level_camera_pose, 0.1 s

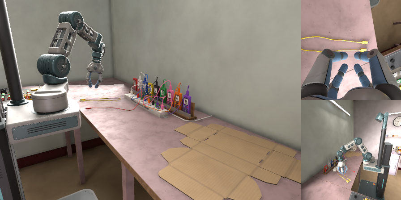R -394 311 1348, -18 98 -5, -83 -13 54, 32, tips 0 -25 157, 26 0 158, 0 26 157, -26 0 158. Base. Camera 416, 0 30 95, 100 -1 0
R401578587482598495417487554032t500500500i500500500m500500500r500500500 B500500500

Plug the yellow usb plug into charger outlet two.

R392583590466594494423476559032i499500499r499500500
